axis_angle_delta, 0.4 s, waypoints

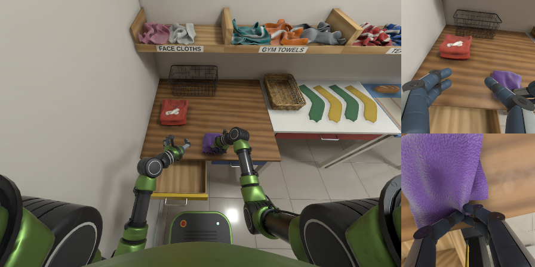R 515 -116 796, 6 0 -100, -20 -98 -1, 0, tips 0 -15 142, 12 -1 146, -12 -2 144. L 490 115 971, 84 -2 -54, -2 -100 0, 60, tips 0 39 146, 12 -38 147, -12 -38 147. Base. Head 0 57. Camera 102 0 1639, 54 0 -84, 0 -100 0

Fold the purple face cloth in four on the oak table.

right position: 0.4 0.3 5.8; rotation: -0.06 -0.95 0.32 5.1; thumb: 0.0 2.2 -1.1; index: 0.0 -2.1 -1.3; middle: 0.0 -1.7 -1.1
left position: 0.0 0.0 0.0; gripper: 6.0; thumb: 0.0 0.0 0.0; index: 0.0 0.0 0.0; middle: 0.0 -0.1 0.0
head: 0.0 -0.1
